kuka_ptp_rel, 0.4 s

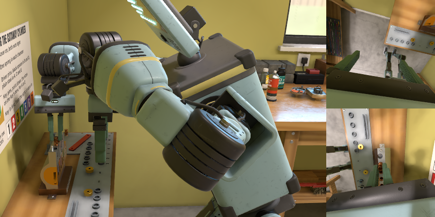R joints 129 11 -90 85 -75 83 -26, 502 36 164, 0 18 -98, 99 17 3, 12. L joints 156 67 -95 124 121 -107 61, 352 306 267, 1 0 -100, 0 -100 0, 110. Torso joints 407. Base. Camera 310 1020 608, -12 -93 -34, -99 11 4

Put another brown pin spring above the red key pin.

R: PTP_REL {A1 1.76, A2 -5.65, A3 -2.70, A4 -5.37, A5 0.01, A6 5.92, A7 -0.06}
R: GRIP(0.2)
L: PTP_REL {A1 0.02, A2 -0.18, A3 0.01, A4 0.00, A5 0.06, A6 0.04, A7 0.16}
